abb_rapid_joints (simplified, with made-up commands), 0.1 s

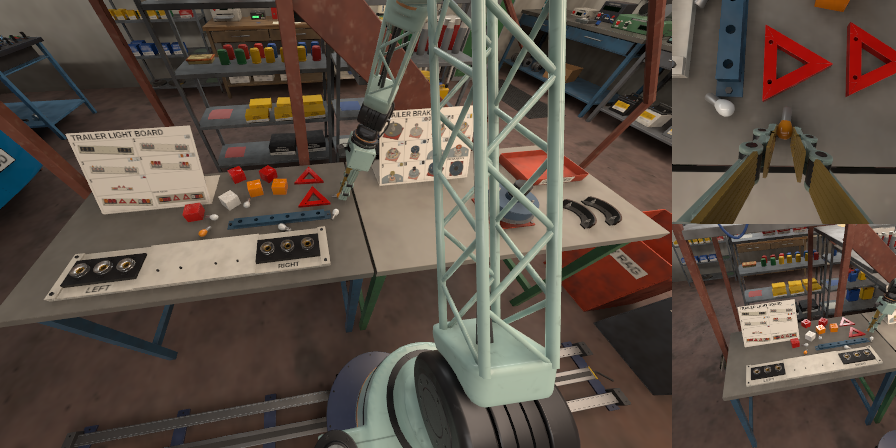R joints 2 39 113 31 30 -113, 746 62 29, 3 26 -97, 99 -12 0, 24. Torso joints 111. Base. Camera 56 199 675, 63 -10 -77, -15 -99 0
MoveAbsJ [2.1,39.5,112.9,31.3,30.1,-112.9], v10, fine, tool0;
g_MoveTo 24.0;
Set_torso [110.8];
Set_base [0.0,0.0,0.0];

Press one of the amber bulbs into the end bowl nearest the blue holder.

MoveAbsJ [2.1,39.5,112.9,31.3,30.0,-112.9], v10, fine, tool0;
g_MoveTo 14.7;
Set_base [0.0,0.1,0.0];
